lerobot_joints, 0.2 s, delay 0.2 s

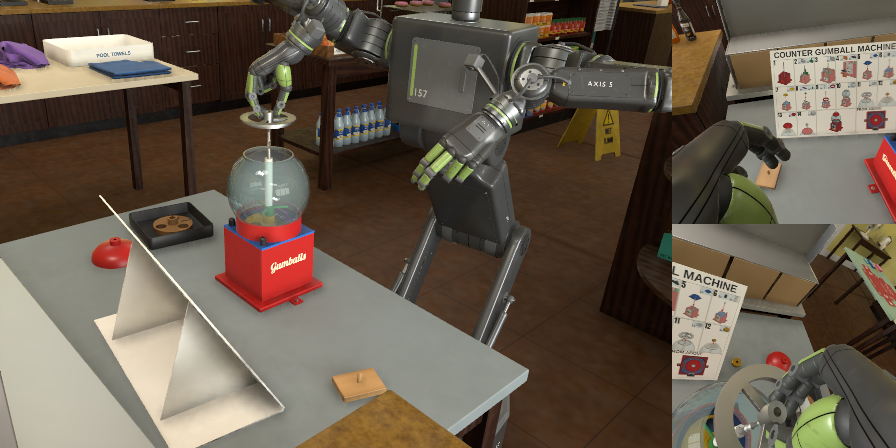R joints 124 41 -107 121 83 -102 124, 433 -202 398, 2 2 -100, 64 -77 0, 11, tips 16 34 124, 25 63 126, 6 57 124, -10 43 56, -22 42 51. L joints 110 74 -108 142 64 -50 90, 380 146 341, -1 -51 -86, -100 0 1, 70, tips 15 -5 125, 24 -89 125, 6 -89 125, -10 -41 66, -21 -39 60. Torso joints 430. Base. Camera 1319 616 722, -73 -53 -43, -60 80 5
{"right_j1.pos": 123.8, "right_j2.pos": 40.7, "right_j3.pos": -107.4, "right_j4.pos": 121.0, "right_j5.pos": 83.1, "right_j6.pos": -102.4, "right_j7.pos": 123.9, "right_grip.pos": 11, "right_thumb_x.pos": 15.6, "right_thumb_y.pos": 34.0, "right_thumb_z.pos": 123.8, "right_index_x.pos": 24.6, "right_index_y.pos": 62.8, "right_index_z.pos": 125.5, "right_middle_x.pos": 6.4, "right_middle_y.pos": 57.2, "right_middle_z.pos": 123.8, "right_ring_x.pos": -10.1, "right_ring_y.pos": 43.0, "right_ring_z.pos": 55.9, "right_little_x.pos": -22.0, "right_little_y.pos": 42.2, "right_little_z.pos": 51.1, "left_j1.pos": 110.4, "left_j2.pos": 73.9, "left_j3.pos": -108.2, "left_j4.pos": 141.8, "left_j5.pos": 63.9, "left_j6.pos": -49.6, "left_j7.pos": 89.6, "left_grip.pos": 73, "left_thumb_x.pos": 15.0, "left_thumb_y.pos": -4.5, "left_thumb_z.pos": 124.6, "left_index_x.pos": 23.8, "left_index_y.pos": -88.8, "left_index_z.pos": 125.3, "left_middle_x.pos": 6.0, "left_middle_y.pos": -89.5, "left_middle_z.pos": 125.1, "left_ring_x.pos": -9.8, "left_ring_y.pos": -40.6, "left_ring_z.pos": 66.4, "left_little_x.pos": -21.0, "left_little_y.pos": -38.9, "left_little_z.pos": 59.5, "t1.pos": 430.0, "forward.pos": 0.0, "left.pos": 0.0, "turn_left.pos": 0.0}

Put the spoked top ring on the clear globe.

{"right_j1.pos": 123.0, "right_j2.pos": 40.5, "right_j3.pos": -107.7, "right_j4.pos": 121.6, "right_j5.pos": 82.3, "right_j6.pos": -102.2, "right_j7.pos": 125.3, "right_grip.pos": 0, "right_thumb_x.pos": 17.5, "right_thumb_y.pos": 47.6, "right_thumb_z.pos": 119.6, "right_index_x.pos": 21.6, "right_index_y.pos": 49.8, "right_index_z.pos": 120.5, "right_middle_x.pos": 6.6, "right_middle_y.pos": 54.8, "right_middle_z.pos": 122.7, "right_ring_x.pos": -10.2, "right_ring_y.pos": 43.3, "right_ring_z.pos": 55.8, "right_little_x.pos": -21.6, "right_little_y.pos": 42.2, "right_little_z.pos": 51.0, "left_j1.pos": 110.4, "left_j2.pos": 73.9, "left_j3.pos": -108.2, "left_j4.pos": 141.8, "left_j5.pos": 63.9, "left_j6.pos": -49.6, "left_j7.pos": 89.6, "left_grip.pos": 72, "left_thumb_x.pos": 15.3, "left_thumb_y.pos": -4.7, "left_thumb_z.pos": 124.6, "left_index_x.pos": 23.4, "left_index_y.pos": -87.8, "left_index_z.pos": 125.4, "left_middle_x.pos": 6.0, "left_middle_y.pos": -89.7, "left_middle_z.pos": 125.1, "left_ring_x.pos": -9.8, "left_ring_y.pos": -40.7, "left_ring_z.pos": 66.4, "left_little_x.pos": -21.6, "left_little_y.pos": -38.6, "left_little_z.pos": 59.6, "t1.pos": 430.0, "forward.pos": -0.1, "left.pos": 0.1, "turn_left.pos": 0.0}
